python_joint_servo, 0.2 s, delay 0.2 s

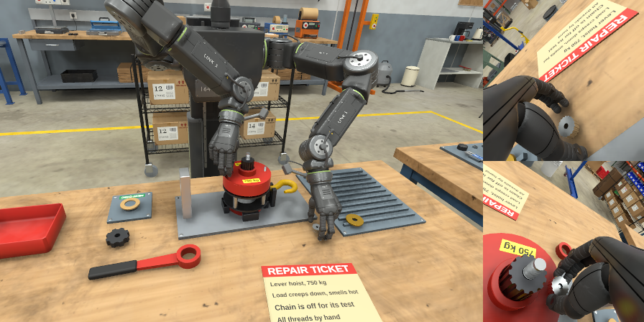R joints 120 10 -130 118 73 -73 138, 463 -51 137, 0 0 -100, 87 -50 0, 20, tips 13 22 104, 20 54 105, 5 54 105, -9 34 55, -18 33 49. L joints 92 34 -125 93 42 -45 90, 587 159 14, 0 0 -100, -100 0 0, 54, tips 13 -7 105, 20 -73 106, 5 -73 106, -8 -33 52, -18 -33 47. Torso joints 705. Base. Camera 1068 -187 508, -84 24 -49, 25 97 4
right.servo_j([2.089, 0.169, -2.260, 2.052, 1.274, -1.275, 2.405])
right.gripper.move(0.020)
right.move_thumb(0.013, 0.022, 0.104)
right.move_index(0.020, 0.054, 0.105)
right.move_middle(0.005, 0.054, 0.105)
right.move_ring(-0.009, 0.034, 0.055)
right.move_little(-0.018, 0.033, 0.049)
left.servo_j([1.605, 0.592, -2.190, 1.630, 0.740, -0.786, 1.577])
left.gripper.move(0.054)
left.move_thumb(0.013, -0.007, 0.105)
left.move_index(0.020, -0.073, 0.106)
left.move_middle(0.005, -0.073, 0.106)
left.move_ring(-0.008, -0.033, 0.052)
left.move_little(-0.018, -0.033, 0.047)
torso.move(0.705)
base.move(0.000, 0.000, 0.000)

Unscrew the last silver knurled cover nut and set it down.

right.servo_j([2.096, 0.184, -2.266, 2.072, 1.239, -1.249, 2.368])
right.gripper.move(0.004)
right.move_thumb(0.014, 0.038, 0.100)
right.move_index(0.020, 0.049, 0.104)
right.move_middle(0.005, 0.045, 0.102)
right.move_ring(-0.009, 0.034, 0.051)
right.move_little(-0.017, 0.034, 0.046)
left.servo_j([1.621, 0.598, -2.190, 1.643, 0.755, -0.786, 1.562])
left.gripper.move(0.062)
left.move_thumb(0.012, -0.001, 0.104)
left.move_index(0.020, -0.076, 0.106)
left.move_middle(0.005, -0.075, 0.106)
left.move_ring(-0.008, -0.034, 0.055)
left.move_little(-0.018, -0.033, 0.050)
